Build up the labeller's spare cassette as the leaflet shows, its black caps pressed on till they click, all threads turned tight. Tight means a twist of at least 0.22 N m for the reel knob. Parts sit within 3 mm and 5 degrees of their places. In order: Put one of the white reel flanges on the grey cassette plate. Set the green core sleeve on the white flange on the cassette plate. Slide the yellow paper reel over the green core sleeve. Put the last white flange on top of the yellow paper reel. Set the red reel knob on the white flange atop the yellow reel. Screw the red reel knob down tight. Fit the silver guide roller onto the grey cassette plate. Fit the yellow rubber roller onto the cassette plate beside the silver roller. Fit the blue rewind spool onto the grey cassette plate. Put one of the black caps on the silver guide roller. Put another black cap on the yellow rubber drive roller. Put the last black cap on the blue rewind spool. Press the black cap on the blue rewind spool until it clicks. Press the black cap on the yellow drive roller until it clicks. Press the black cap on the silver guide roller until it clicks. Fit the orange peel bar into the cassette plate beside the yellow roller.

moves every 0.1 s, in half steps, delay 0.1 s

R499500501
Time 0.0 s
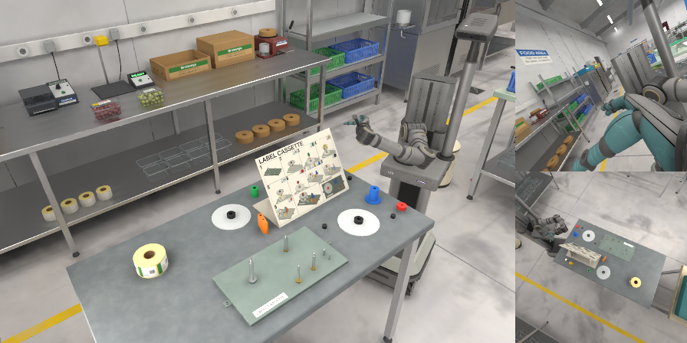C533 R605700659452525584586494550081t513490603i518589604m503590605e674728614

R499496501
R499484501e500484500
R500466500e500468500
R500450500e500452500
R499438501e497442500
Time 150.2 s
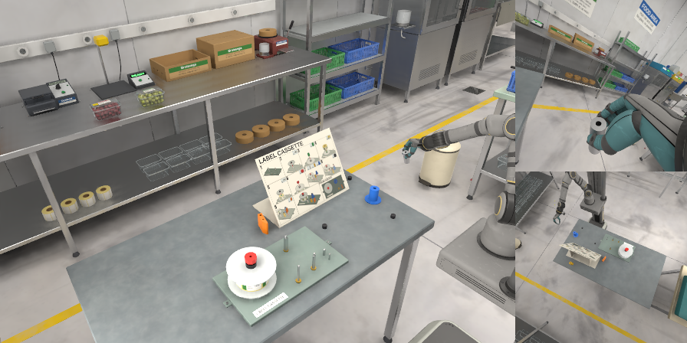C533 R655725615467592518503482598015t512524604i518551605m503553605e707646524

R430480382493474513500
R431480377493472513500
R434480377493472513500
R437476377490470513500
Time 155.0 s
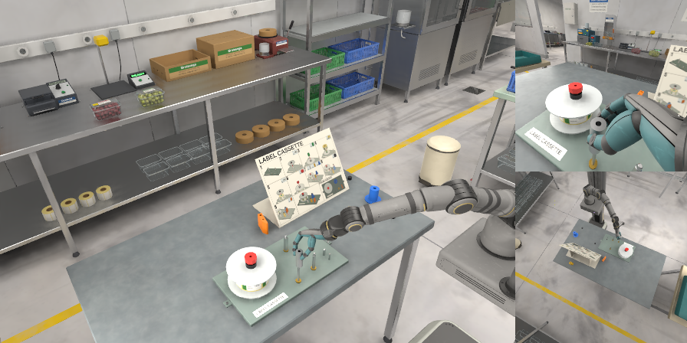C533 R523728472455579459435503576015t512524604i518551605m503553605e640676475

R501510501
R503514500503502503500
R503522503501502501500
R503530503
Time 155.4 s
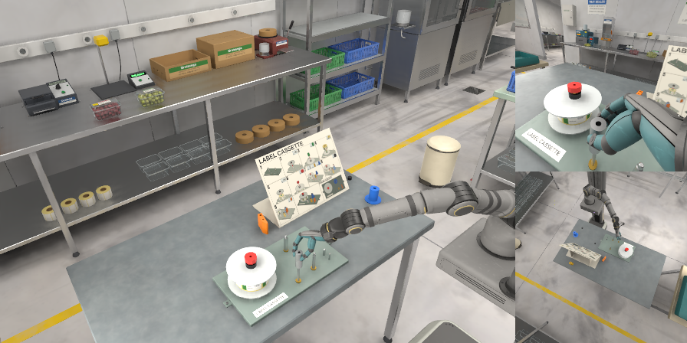C533 R523730472453579461437501577015t512524604i518551605m503553605e640676474

R501540501
R501548501
R501550501
R501552501
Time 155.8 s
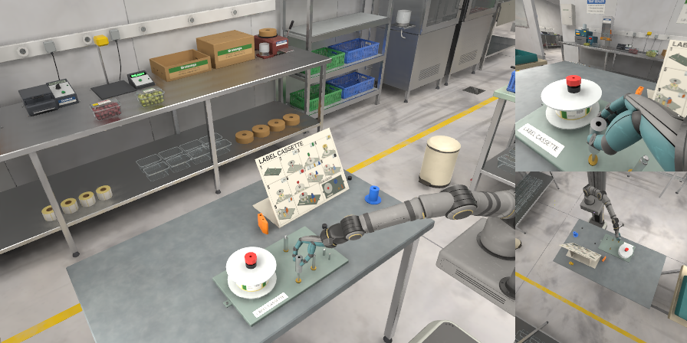C533 R523736472453579462437500578015t512524604i518551605m503553605e639679472

R501548501
R501542501
R503530503
R503516503
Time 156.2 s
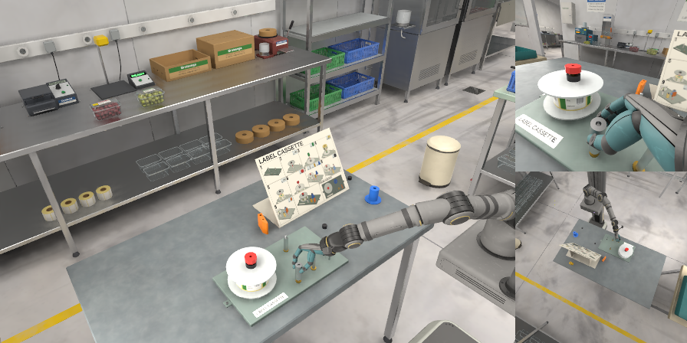C533 R523745472453579462437500578015t512524604i518551605m503553605e638684472

hold
R501502501
hold
hold
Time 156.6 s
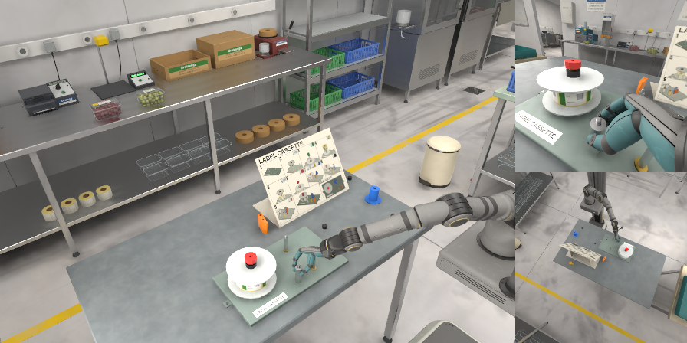C533 R523747472453579462437500578015t512524604i518551605m503553605e637685472

hold
Rt501510497i499494498m501495498
Rt500499500i500499500m500499500
Ri500501500m500501500
Rt500499500i500502500m500502500
Rt500499500i500502500m500502500
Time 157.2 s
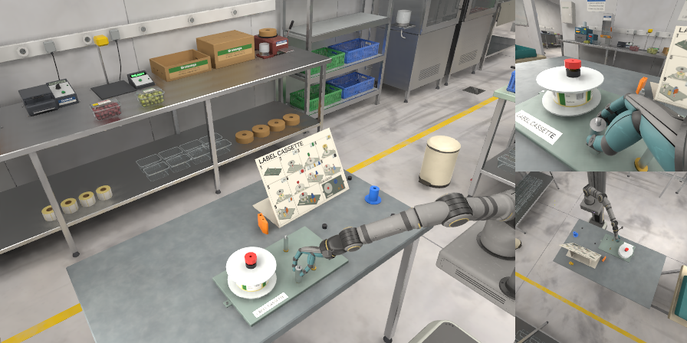C533 R523747472453579462437500578019t512522604i518552605m503554606e637685472

Rt500498500i500503500m500503500
Rt500493500i500508500m500507500
Rt500495500
Rt500497500
hold
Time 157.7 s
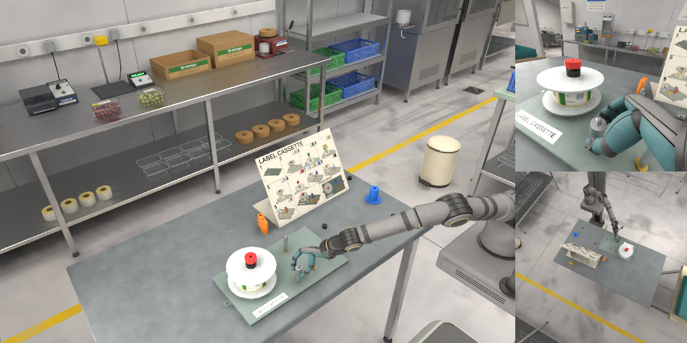C533 R523747472453579462437500578030t512517604i518559605m503560606e637685472

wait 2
R502498504
hold
R506492505
R509484508
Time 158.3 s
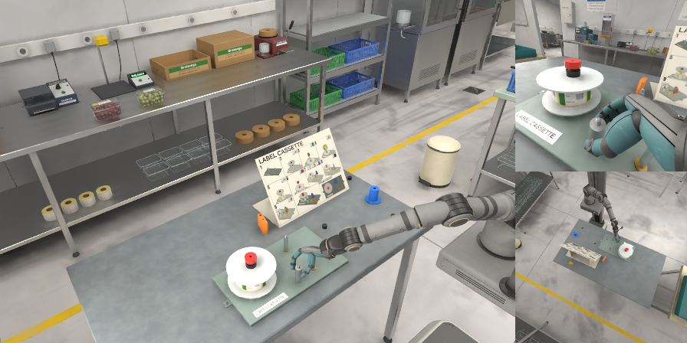C533 R523747472453579462437500578032t512517604i518561605m503562606e637685472

R517468514
R525450521
R527434520
R523422519
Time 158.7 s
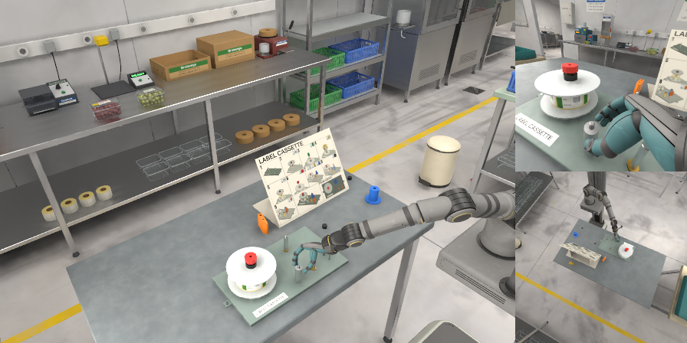C533 R525743474453579462437500578032t512517604i518561605m503562606e639679472

R516428512500500500500
R509442508
R504464504
hold
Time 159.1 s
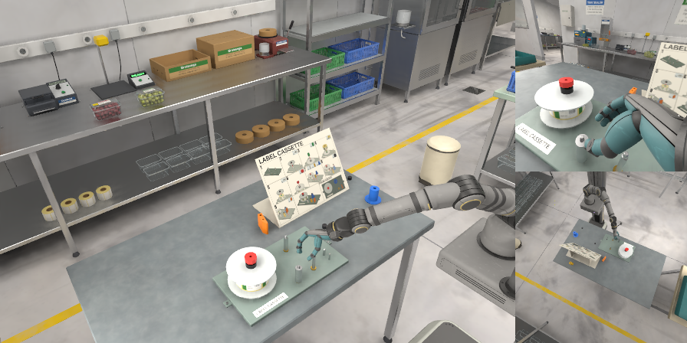C533 R528731476452579462437500578032t512517604i518561605m503562606e643670473

hold
hold
hold
B500499501
B501495505
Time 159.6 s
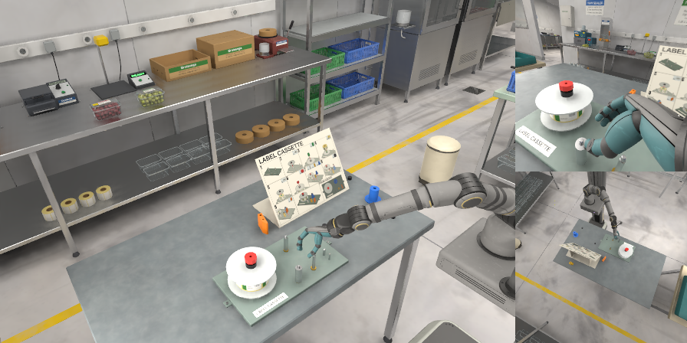C533 R528729476452579462437500578032t512517604i518561605m503562606e644669473

B502490511
B503484518
B504478524
B505472529
